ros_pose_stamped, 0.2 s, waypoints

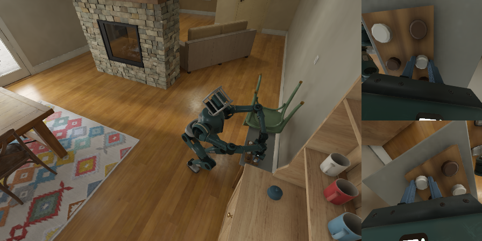R 547 61 614, 1 0 -100, -100 -3 -1, 33. L 500 192 614, -1 0 -100, 100 3 -1, 33. Base. Camera 660 -1119 2033, -50 52 -69, 72 69 0
right_pose: {position: {x: 0.5471, y: 0.0609, z: 0.6143}, orientation: {x: -0.719, y: 0.695, z: -0.002, w: 0.003}}
right_gripper: {position: 0.0326}
left_pose: {position: {x: 0.4999, y: 0.1920, z: 0.6143}, orientation: {x: -0.697, y: -0.717, z: 0.003, w: 0.001}}
left_gripper: {position: 0.0326}
base: {forward: 0.0000, left: 0.0000, turn_left: 0.000}

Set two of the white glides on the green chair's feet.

right_pose: {position: {x: 0.5471, y: 0.0609, z: 0.6183}, orientation: {x: -0.719, y: 0.695, z: -0.002, w: 0.003}}
right_gripper: {position: 0.0218}
left_pose: {position: {x: 0.4999, y: 0.1920, z: 0.6183}, orientation: {x: -0.697, y: -0.717, z: 0.003, w: 0.001}}
left_gripper: {position: 0.0216}
base: {forward: -0.0003, left: 0.0000, turn_left: 0.000}
